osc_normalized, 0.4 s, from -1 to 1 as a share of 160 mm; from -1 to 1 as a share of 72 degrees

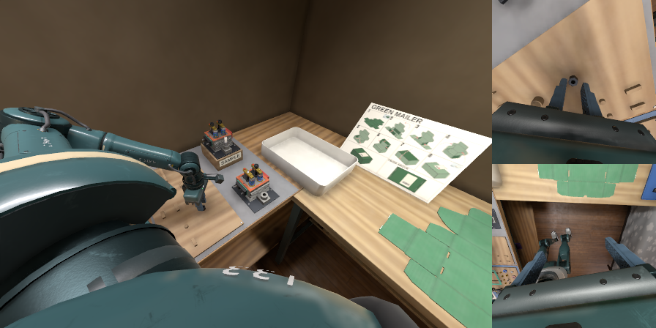R 367 -310 493, 0 0 -100, 0 -100 0, 110. L 280 415 38, 0 0 -100, -85 -53 0, 27. Base. Head 38 42. Camera 95 51 582, 58 46 -67, 62 -79 0

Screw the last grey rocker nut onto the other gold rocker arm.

[0.000, 0.000, 0.000, 0.000, 0.000, 0.000, -1.00, 0.003, -0.001, -0.113, 0.005, -0.001, 0.005, 0.51, 0.000, 0.000, 0.000, 0.000, 0.000]
